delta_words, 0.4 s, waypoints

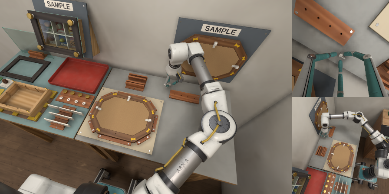R 160 706 568, 5 98 19, -98 2 20, 27, tips 0 -20 200, 17 10 200, -17 10 199. Base. Camera 1583, 1 84 55, 100 -1 0

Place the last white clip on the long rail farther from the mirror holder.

R down 15 near 1 tipaway 0 open 1i500500500m500500500 B500500500
